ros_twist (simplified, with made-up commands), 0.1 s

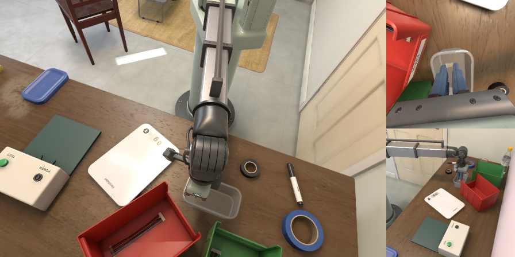R 335 822 76, -1 1 -100, -49 -87 0, 13. Camera 435 987 675, -18 -51 -84, -97 22 8

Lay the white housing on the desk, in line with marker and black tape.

twist: {linear: {x: 0.001, y: 0.002, z: 0.021}, angular: {x: 0.00, y: 0.00, z: 0.00}}
gripper: {position: 0.011}
